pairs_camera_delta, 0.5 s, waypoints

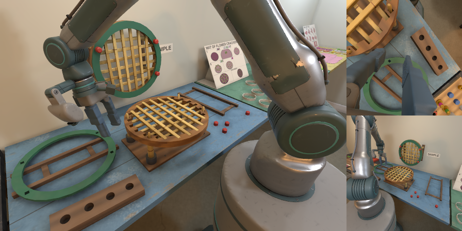R -212 52 560, 23 87 44, -32 50 -80, 45. Base. Camera 516, 0 -84 -54

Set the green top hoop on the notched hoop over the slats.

position x=-141 y=+97 z=-90 rotation rx=+2.5 ry=-27.1 rz=-1.8 | base forward=+0 left=+0 turn_left=+0.0
